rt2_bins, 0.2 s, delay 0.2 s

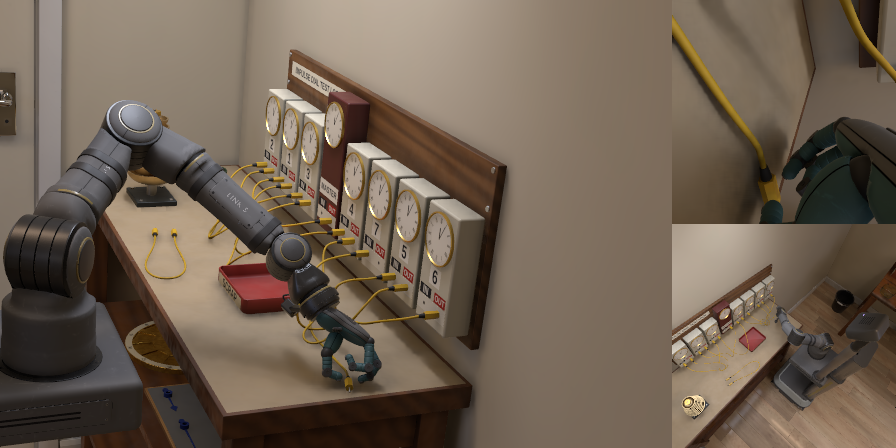R 491 -108 10, -20 -55 -81, 94 -34 0, 12, tips 15 22 90, 14 57 92, 5 36 62. Base. Camera -147 -1386 760, 39 86 -33, 92 -39 9

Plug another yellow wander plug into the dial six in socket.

0 128 128 126 128 128 128 238 128 129 128 128 127 128 128 128 128 128 128 128
